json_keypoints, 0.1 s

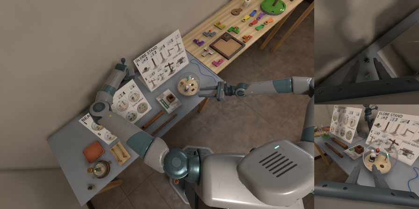R 570 80 905, 13 85 -51, 98 -17 -3, 43. L 684 635 874, 33 9 -94, 28 -96 0, 54. Base. Camera 75 258 1898, 36 12 -93, 10 -99 -9
{"right": {"points": [554.4, -21.5, 966.3, 539.4, 85.8, 906.0, 601.2, 75.1, 904.2]}, "left": {"points": [645.0, 624.3, 986.7, 694.4, 599.7, 873.9, 674.0, 670.6, 873.7]}, "base": [0.0, 0.0, 0.000]}

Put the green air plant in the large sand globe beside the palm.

{"right": {"points": [554.7, -21.0, 966.2, 539.7, 86.3, 905.9, 601.5, 75.6, 904.1]}, "left": {"points": [654.4, 627.0, 964.7, 704.0, 602.6, 852.0, 683.6, 673.5, 851.8]}, "base": [0.1, 0.0, 0.000]}
